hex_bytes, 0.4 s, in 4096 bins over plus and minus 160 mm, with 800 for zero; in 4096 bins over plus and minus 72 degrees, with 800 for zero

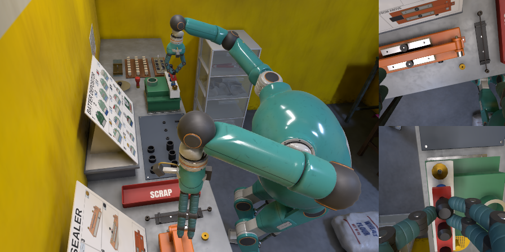R -33 651 1242, -4 100 1, -98 -4 -20, 10, tips 0 -14 145, 12 16 146, -12 12 147. L 35 561 392, 0 100 0, 8 0 100, 126, tips 0 75 145, 12 -74 147, -12 -74 147. Base. Camera 862, 4 63 78, 100 -7 0

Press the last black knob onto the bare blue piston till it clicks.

7FF7F8870800800800FF5800800800800800800800800800800800800800800800000800800800800800800800800800800800800
